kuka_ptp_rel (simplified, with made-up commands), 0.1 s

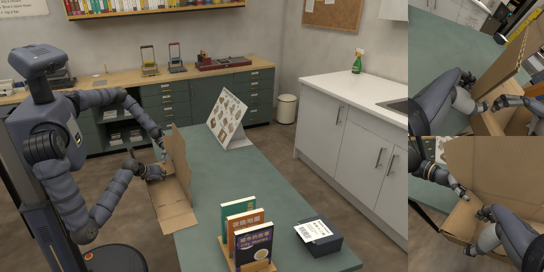R joints 6 16 -46 118 8 -65 59, 392 55 857, -8 52 -85, 99 9 -4, 80, tips 15 -1 124, 21 93 126, 4 93 125, -12 94 122, -28 94 107. L joints 76 48 -123 87 20 24 130, 495 113 871, -34 -84 -43, -94 26 22, 48, tips 26 -16 124, 21 -79 126, 4 -79 125, -12 -78 122, -27 -76 109. Torso joints 749. Base. Camera 390 -1094 1664, 22 86 -47, 96 -27 -6

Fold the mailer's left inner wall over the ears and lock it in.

R: PTP_REL {A1 -0.26, A2 -0.56, A3 -0.31, A4 -0.95, A5 -0.11, A6 0.61, A7 0.10}
R: GRIP(75.3)
L: PTP_REL {A1 -0.02, A2 0.00, A3 0.00, A4 -0.08, A5 0.00, A6 0.09, A7 0.00}
L: GRIP(45.9)
